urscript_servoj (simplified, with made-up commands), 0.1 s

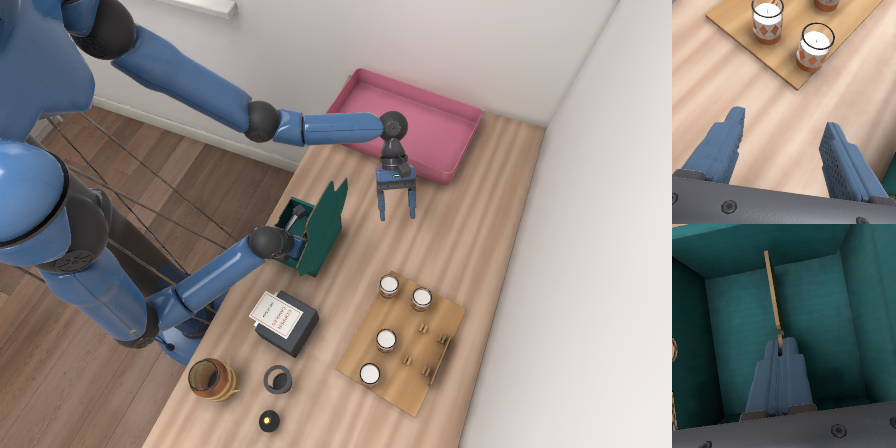R joints -27 -17 115 14 -74 149, 359 -16 53, 25 39 -89, 84 -54 0, 2. L joints -8 35 56 44 -87 91, 625 -13 131, -3 -69 -72, -100 8 -4, 66. Torso joints 736. Base. Camera 461 -533 1123, 0 46 -89, 99 -12 -6
right: servoj([-0.4725, -0.2943, 2.0080, 0.2407, -1.2959, 2.5994])
right: rq_move(251)
left: servoj([-0.1333, 0.6106, 0.9754, 0.7641, -1.5164, 1.5892])
left: rq_move(76)
set_torso([0.736])
set_base([0.000, 0.000, 0.0000])

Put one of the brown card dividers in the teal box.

right: servoj([-0.4719, -0.2946, 2.0094, 0.2403, -1.2962, 2.5999])
right: rq_move(210)
set_base([0.000, 0.000, 0.0001])
